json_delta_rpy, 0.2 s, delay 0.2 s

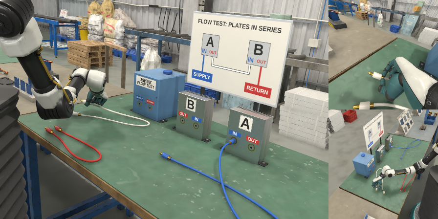R 620 -255 854, 20 46 -87, 92 -40 0, 0, tips 17 34 107, 19 54 108, 7 45 63, -10 41 56, -22 42 51. Base. Camera -800 -544 1347, 94 -4 -33, -2 -100 7

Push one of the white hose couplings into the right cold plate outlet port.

{"arm": {"position": {"x": -17.6, "y": -12.1, "z": 6.3}, "rotation": {"roll": 0.8, "pitch": 0.4, "yaw": -8.0}, "middle": {"middle_x": 0.0, "middle_y": -0.4, "middle_z": 1.6}, "ring": {"ring_x": 0.0, "ring_y": -0.3, "ring_z": 0.9}, "little": {"little_x": 0.8, "little_y": -0.8, "little_z": 1.1}}}
